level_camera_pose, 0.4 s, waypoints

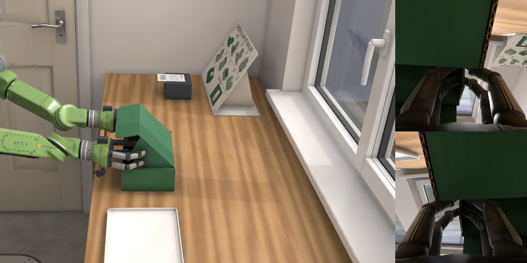R -109 836 1410, 100 5 2, -2 -6 100, 0, tips 19 -7 146, 18 6 145, -18 6 146, -18 -6 145. L -126 833 1630, 99 5 12, -12 5 99, 0, tips 18 8 146, 18 -4 146, -18 -7 146, -18 6 146. Base. Camera 954, 3 47 88, 100 -7 0
R473709602600505502498494600000t500500500i500500500m500500500r500500500 L469708657599505512488505599000t500500500i500500500m500500500r500500500 B500500500

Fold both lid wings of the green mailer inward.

R473709603600505503498495600000t500523486i500473483m500469480r500529481 L466709656599506512488505599000t500502500i500499500m500498500r500503500
